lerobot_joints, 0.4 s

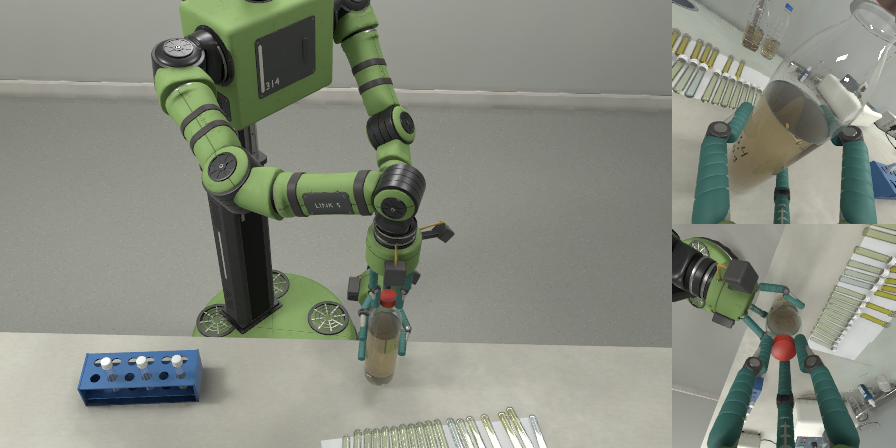R joints 80 22 -58 57 66 -108 103, 606 -205 1130, 0 0 -100, 97 25 0, 30. L joints 46 -7 -68 49 -112 -2 33, 608 -225 1002, 62 -77 -17, -30 -42 85, 80. Torso joints 858. Camera 1019 -745 1962, -50 50 -70, 70 72 2
{"right_j1.pos": 80.5, "right_j2.pos": 22.5, "right_j3.pos": -57.9, "right_j4.pos": 56.6, "right_j5.pos": 65.8, "right_j6.pos": -107.9, "right_j7.pos": 103.2, "right_grip.pos": 30, "left_j1.pos": 45.6, "left_j2.pos": -6.6, "left_j3.pos": -68.3, "left_j4.pos": 49.5, "left_j5.pos": -112.1, "left_j6.pos": -1.8, "left_j7.pos": 32.5, "left_grip.pos": 78, "t1.pos": 858.3}

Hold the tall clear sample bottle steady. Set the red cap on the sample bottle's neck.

{"right_j1.pos": 78.3, "right_j2.pos": 20.8, "right_j3.pos": -52.4, "right_j4.pos": 55.8, "right_j5.pos": 60.8, "right_j6.pos": -110.1, "right_j7.pos": 151.9, "right_grip.pos": 24, "left_j1.pos": 46.2, "left_j2.pos": -6.9, "left_j3.pos": -69.6, "left_j4.pos": 48.4, "left_j5.pos": -111.6, "left_j6.pos": -2.3, "left_j7.pos": 33.4, "left_grip.pos": 74, "t1.pos": 858.0}
